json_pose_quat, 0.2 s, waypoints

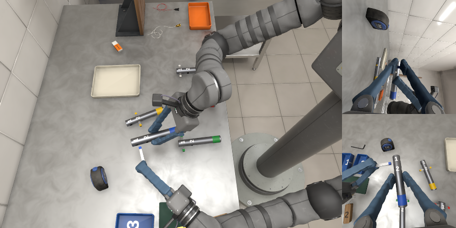R 637 -170 136, 59 -10 -80, -16 -99 1, 24. L 711 -98 127, 35 -93 0, 1 0 100, 6. Camera 694 93 801, -17 -42 -89, -91 42 -2
{"right": {"position": [0.637, -0.170, 0.136], "rotation": [0.028, 0.946, -0.075, 0.314], "gripper": 0.024}, "left": {"position": [0.711, -0.098, 0.127], "rotation": [0.697, 0.694, 0.130, 0.125], "gripper": 0.006}}

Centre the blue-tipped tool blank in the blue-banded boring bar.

{"right": {"position": [0.636, -0.170, 0.138], "rotation": [0.028, 0.946, -0.075, 0.315], "gripper": 0.000}, "left": {"position": [0.717, -0.102, 0.128], "rotation": [0.695, 0.695, 0.131, 0.130], "gripper": 0.000}}
